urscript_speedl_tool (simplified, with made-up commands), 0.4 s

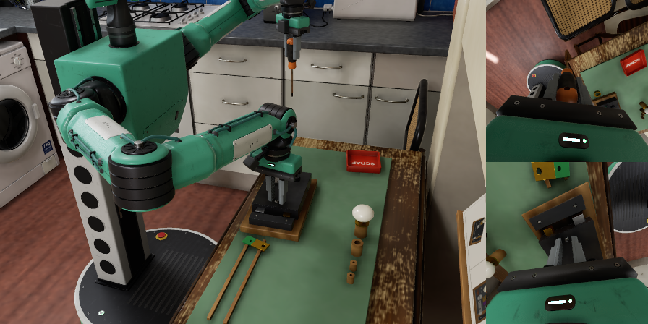R 53 644 913, 0 100 1, -86 0 52, 19. L 136 447 1420, 0 100 -1, 55 -1 -83, 31. Base. Camera 1469, -2 51 86, 100 5 0

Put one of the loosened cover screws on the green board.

right: speedl(in_tool([0.000, -0.001, 0.001, 0.00, 0.00, 0.00]), a=5)
right: rq_move(254)
left: speedl(in_tool([0.000, 0.000, 0.000, 0.00, 0.00, 0.00]), a=5)
left: rq_move(255)
set_base([0.000, 0.000, 0.000])
